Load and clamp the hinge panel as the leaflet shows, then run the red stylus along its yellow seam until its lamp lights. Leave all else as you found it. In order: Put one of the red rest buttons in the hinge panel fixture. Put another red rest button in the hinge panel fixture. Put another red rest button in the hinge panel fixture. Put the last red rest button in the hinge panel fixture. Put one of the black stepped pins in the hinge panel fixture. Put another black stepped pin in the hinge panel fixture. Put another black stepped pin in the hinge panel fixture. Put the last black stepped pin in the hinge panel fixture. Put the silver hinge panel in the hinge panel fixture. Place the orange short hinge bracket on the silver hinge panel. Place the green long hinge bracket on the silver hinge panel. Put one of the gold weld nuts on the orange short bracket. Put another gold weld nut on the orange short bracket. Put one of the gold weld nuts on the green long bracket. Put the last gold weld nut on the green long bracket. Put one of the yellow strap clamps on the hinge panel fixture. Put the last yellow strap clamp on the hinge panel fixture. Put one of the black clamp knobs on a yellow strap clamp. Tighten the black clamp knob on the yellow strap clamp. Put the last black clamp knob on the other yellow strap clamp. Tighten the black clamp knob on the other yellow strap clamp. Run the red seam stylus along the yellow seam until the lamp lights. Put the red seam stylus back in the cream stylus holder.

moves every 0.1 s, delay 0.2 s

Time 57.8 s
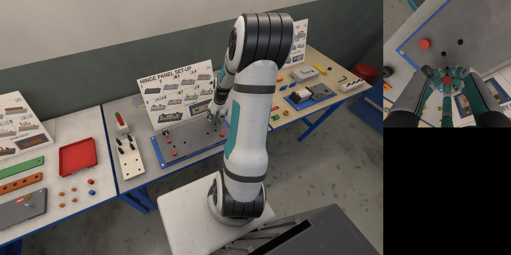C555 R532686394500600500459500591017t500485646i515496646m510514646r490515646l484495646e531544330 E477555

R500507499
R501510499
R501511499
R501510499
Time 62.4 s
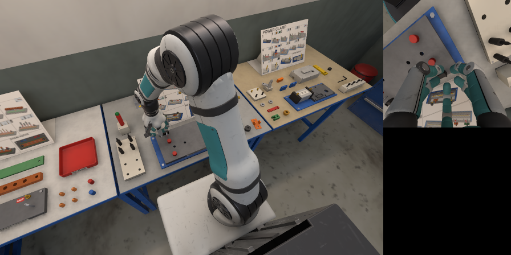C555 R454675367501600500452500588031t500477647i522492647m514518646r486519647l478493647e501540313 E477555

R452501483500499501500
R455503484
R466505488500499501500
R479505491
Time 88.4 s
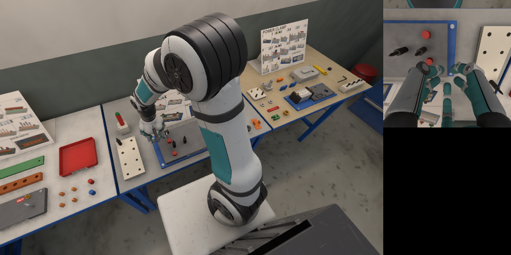C555 R452673359501600500413500549030t500477647i522493647m513519647r487519646l478493647e504537308 E477555

R448501503
R448500503
R448501503
R449503503
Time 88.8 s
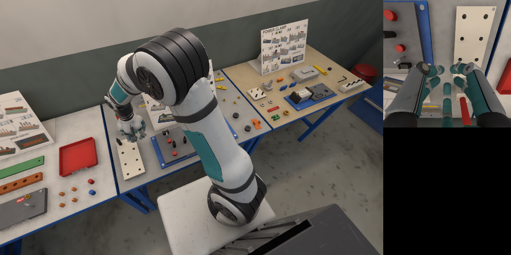C555 R429674361501600500413500549030t500477647i522493647m513519647r487519646l478493647e491544312 E477555

R452506503
R463507502
R476507501
R490503500
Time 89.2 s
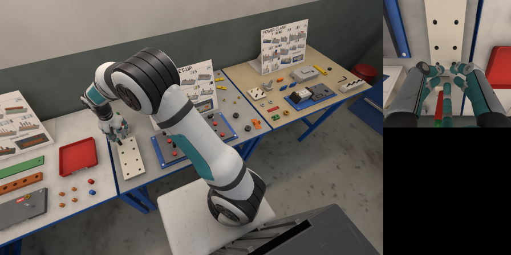C555 R408676362501600500413500549030t500477647i522493647m513519647r487519646l478493647e479554315 E477555

hold
hold
hold
R501507500
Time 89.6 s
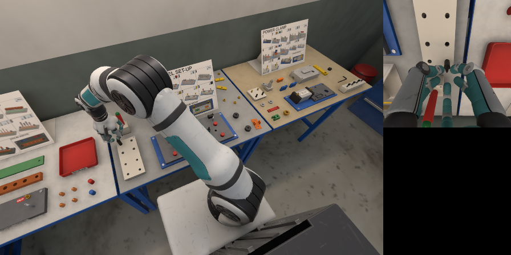C555 R403678362500600500413500549030t500477647i522493647m513519647r487519646l478493647e475558316 E477555

R501515500
R502525499
R502530499t500502500i498501500m499498500r500499500l502501500
R502527499t500505500i494502500m497496500r502496500l505502500
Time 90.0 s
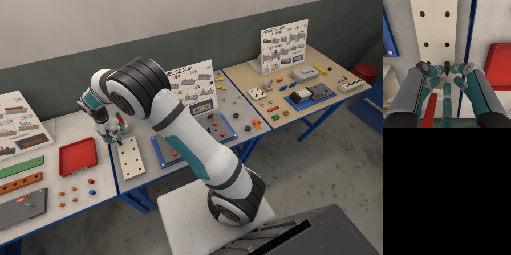C555 R403682362500600500413500549030t500477647i522493647m513519647r487519646l478493647e474559317 E477555

R501516500m497496500l505502500
R501506499t500505500i494502499m497496500r503496500l506502499
Rt500505500i494502499m497496500r503496500l506502499
Rt500505500i494502500m497496500r503496500l505502500
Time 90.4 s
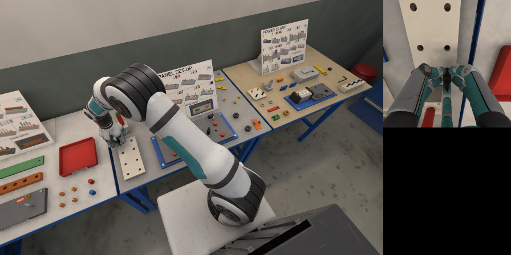C555 R403692362500600500413500549022t500482647i517494647m511515647r488516646l482494647e470565319 E477555

R501499500t500505500m497495500r503496500l501500500
Rt500502499i498501499m499498499r501499499l502500499
Rt500505497i493502495m496494496r504495496l507502496
R502498500t500508495i489504492m493491493r507491493l512504493
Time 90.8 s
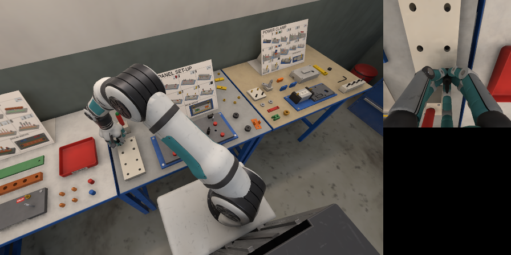C555 R403692362500600500413500549015t500485648i514496648m509513648r490513647l485495647e470565319 E477555

R502490500t500506496i491503494m494492494r505493495l510503494
R503479500m495493495l509503495
R510469501
R521463503500501500500t500506497i491503495m494492495r505493496l509503495
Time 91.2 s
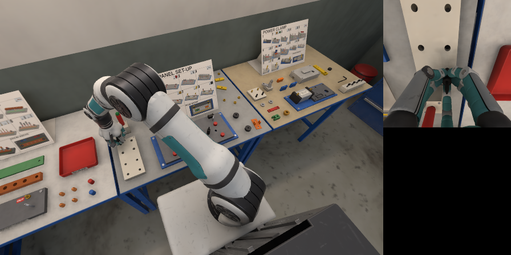C555 R404690362500600500413500549014t500486646i513496646m509512647r491512646l486495646e471564319 E477555

R537470505t500507496i489503494m494491494r506492495l510504494
R549481507500501500500t500508496i488503493m493490493r507491494l512504493
R555488508500501500500
R555489508500502500500
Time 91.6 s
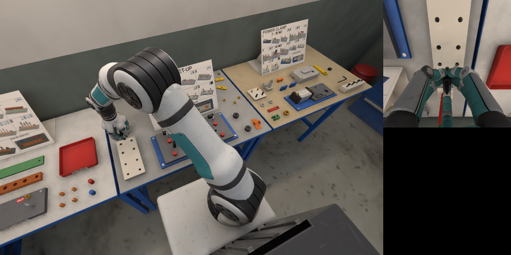C555 R415678364500600500413499550013t500486646i513496646m509512646r491512646l486496646e479554316 E477555

R555489508i488504493
R556489509500501499500
R556489509500501499500
R556489508
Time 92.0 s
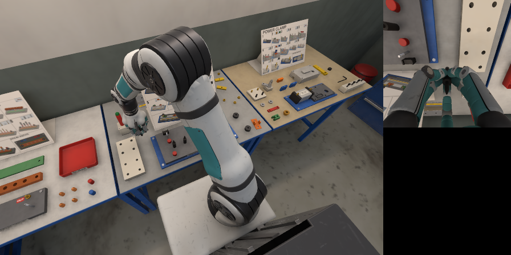C555 R438673368499600500414499552013t500486646i513496646m509512646r491512646l486496646e493544315 E477555

R556490508500501499500
R556490508500502499500
R556492509
R556493509500501500500
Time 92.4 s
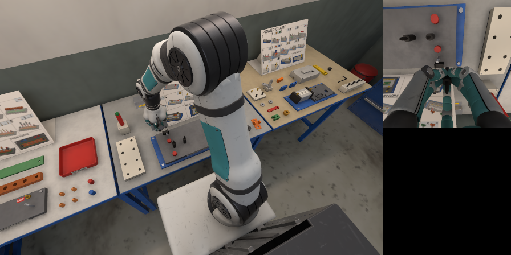C555 R461669372499600500415499553013t500486646i513496646m509512646r491512646l486496646e505538312 E477555

R556494509500501500500
R556494508500502499500
R556494509
R556495509500501499500
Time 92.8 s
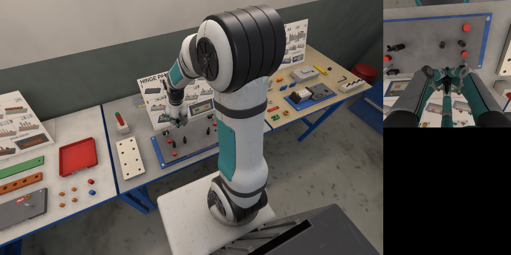C555 R485667376499600500416499555013t500486646i513496646m509512646r491512646l486496646e516534309 E477555

R557495509500501499500
R557496508500501499500
R555501508500501499500
R551510508500502499500
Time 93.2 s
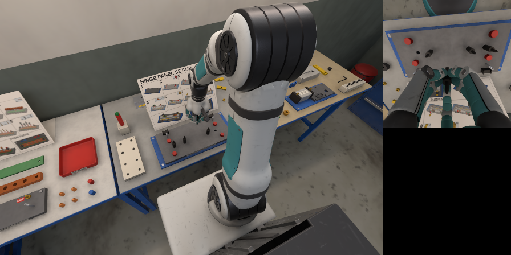C555 R508665380499600500417499556013t500486646i513496646m509512646r491512646l486496646e523533307 E477555

R542525507
R531537506
R520536504
R512525502
